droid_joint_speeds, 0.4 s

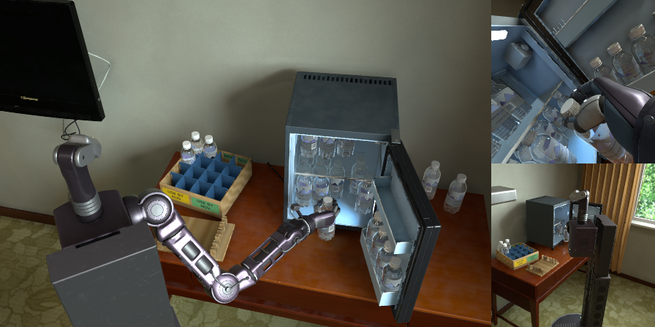R joints -33 17 83 92 24 -18 97, 45 -724 228, 76 -64 -12, -64 -77 0, 20, tips 12 22 104, 20 56 106, 5 54 105, -9 35 47, -18 35 43. Torso joints 699. Base. Camera -906 -26 1425, 69 -30 -66, -42 -91 -3

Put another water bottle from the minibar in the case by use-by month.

[-0.34, -0.30, -0.28, 0.70, 0.31, 0.05, 0.01, 0.93, 0.000, 0.000, 0.000, 0.000, 0.000, 0.000, 0.000, 0.000, 0.000, 0.000, 0.000, 0.000, 0.000, 0.000, 0.000, 0.000, 0.000, 0.000, 0.000]
